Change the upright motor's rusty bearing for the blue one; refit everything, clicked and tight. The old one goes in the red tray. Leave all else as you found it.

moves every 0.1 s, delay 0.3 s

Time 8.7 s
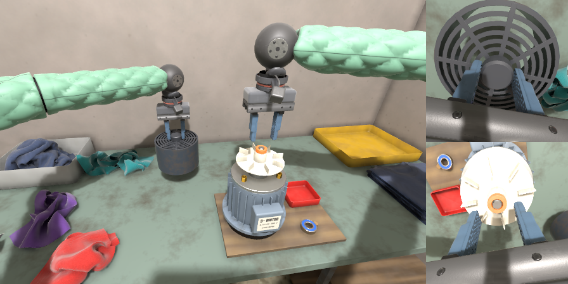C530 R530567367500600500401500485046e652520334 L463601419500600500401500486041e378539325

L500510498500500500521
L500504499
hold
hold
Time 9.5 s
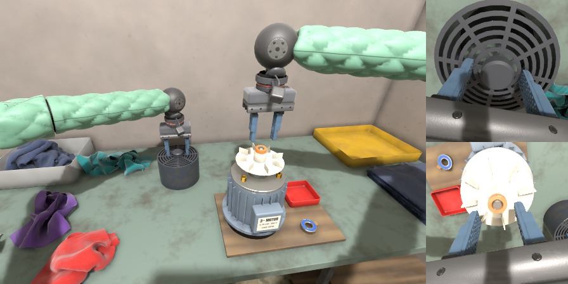C530 R530567367500600500401500485046e652520334 L463614419500600500401500486062e378544326

L500478498
L500487499
hold
hold
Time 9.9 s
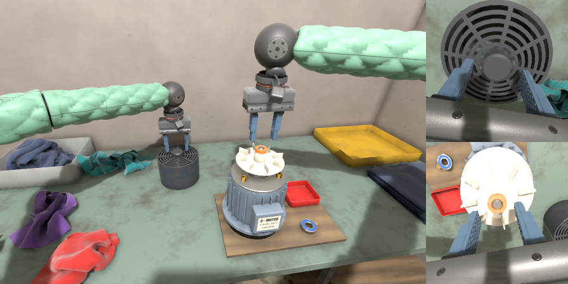C530 R530567367500600500401500485046e652520334 L463607419500600500401500486062e378541325

hold
L499498498
hold
R499497497
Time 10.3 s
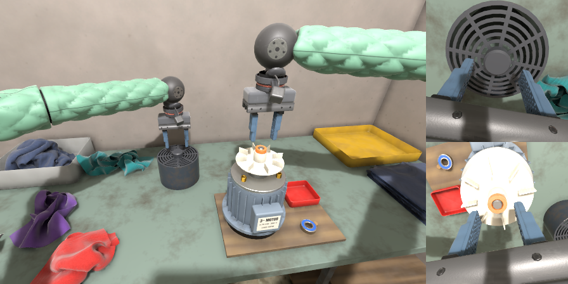C530 R530567367500600500401500485046e651520334 L463605419500600500401500486062e378540325

R499496497 L499498498
R499497497
hold
hold
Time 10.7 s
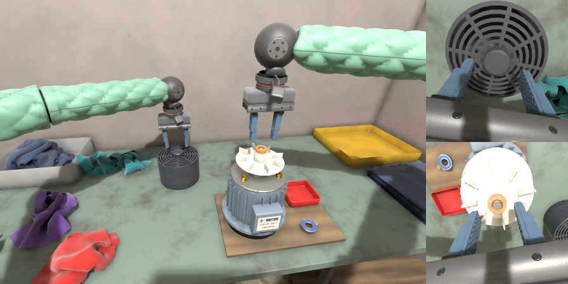C530 R530567366500600500401500485046e652520334 L463604419500600500401500486062e378540325

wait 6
R499508499
R499518500
R499520500
R499515499
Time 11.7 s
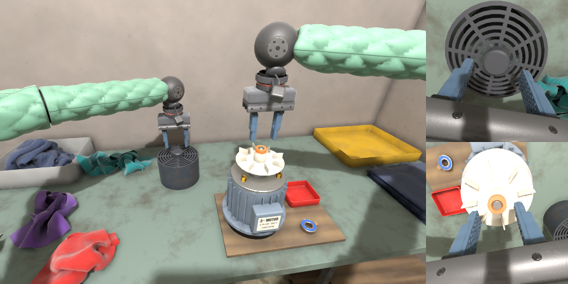C530 R530568366500600500401500485046e652520334 L463604419500600500401500486062e378540325

R499507498
hold
hold
R499498498500500500460
